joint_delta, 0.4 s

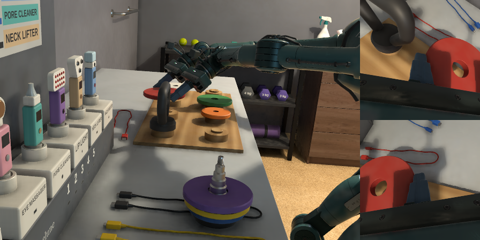R joints 78 26 -79 53 -87 38 -18, 739 -136 99, 62 48 -63, 60 -80 -1, 0. L joints 87 -13 -103 47 -135 89 103, 644 -7 103, 62 48 -62, 61 -80 0, 0. Torso joints 350. Base. Camera 336 1237 434, 21 -93 -30, -97 -24 6

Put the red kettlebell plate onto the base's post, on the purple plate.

R621572431706307546894501 L602599550669526462405500 B500500500
